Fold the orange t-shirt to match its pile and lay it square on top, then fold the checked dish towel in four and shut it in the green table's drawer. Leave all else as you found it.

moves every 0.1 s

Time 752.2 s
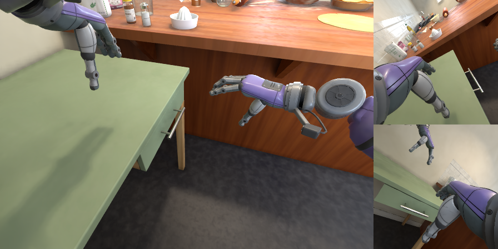C546 R528574338450581531431441543096t515488623i521605624m504606625r487607622e612552254 L456543333501599510492510401096t515512623i521395624m504394626r487393622e389520271 E506546

hold
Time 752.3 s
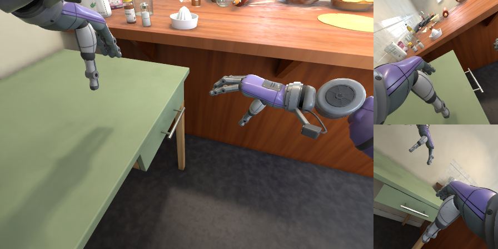C546 R528574338450581531431441543096t515488623i521605624m504606625r487607622e612552254 L456543333501599510492510401096t515512623i521395624m504394626r487393622e389520271 E506546

done
